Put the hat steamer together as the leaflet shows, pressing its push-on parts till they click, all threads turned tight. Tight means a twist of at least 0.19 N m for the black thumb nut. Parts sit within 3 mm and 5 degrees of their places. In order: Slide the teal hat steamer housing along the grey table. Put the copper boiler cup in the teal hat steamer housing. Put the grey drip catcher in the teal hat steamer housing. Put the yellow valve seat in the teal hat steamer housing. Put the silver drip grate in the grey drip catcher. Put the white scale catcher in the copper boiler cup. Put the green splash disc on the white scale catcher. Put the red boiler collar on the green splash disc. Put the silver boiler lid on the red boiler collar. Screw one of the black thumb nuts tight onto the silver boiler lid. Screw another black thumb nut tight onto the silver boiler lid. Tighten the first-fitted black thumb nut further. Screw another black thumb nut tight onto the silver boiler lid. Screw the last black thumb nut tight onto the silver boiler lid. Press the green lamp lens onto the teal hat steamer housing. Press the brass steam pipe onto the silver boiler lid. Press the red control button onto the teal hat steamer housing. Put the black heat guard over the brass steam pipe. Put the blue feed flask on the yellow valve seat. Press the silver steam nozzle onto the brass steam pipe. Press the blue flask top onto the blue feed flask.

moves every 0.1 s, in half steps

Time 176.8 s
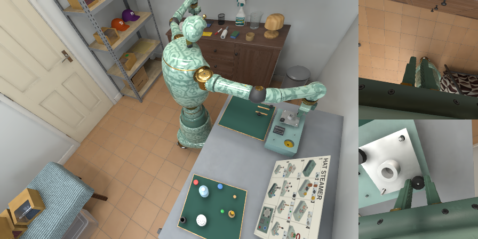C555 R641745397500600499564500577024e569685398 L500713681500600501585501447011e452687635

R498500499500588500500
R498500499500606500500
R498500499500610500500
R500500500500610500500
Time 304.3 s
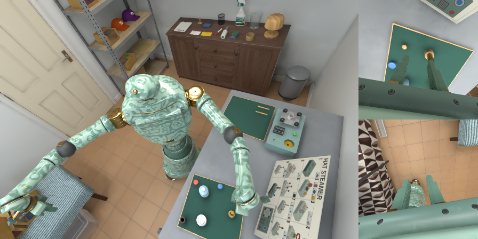C555 R287714276500600500409500542032e308678342 L525733274500600501473501404037e526692344

L449512454
L472526474
L491536490
L501528498
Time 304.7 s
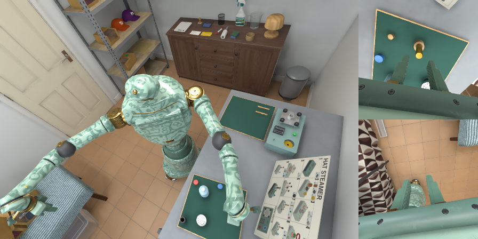C555 R287714276500600500409500542032e308678342 L518738267500600500473500404037e514691339

hold
hold
hold
L501518498497500501496
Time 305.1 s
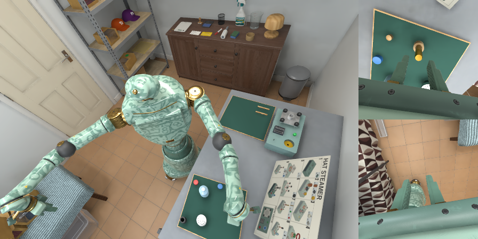C555 R287714276500600500409500542032e308678342 L518739267500600500473500404037e514692339

L501536498
L502544501499500502500
L502540501
L499528502
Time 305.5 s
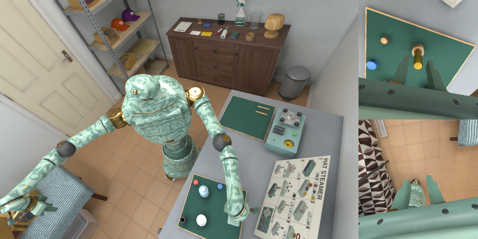C555 R287714276500600500409500542032e308678342 L518748267499600499473499404033e514697339

L499516502
hold
hold
L500498500500500500476
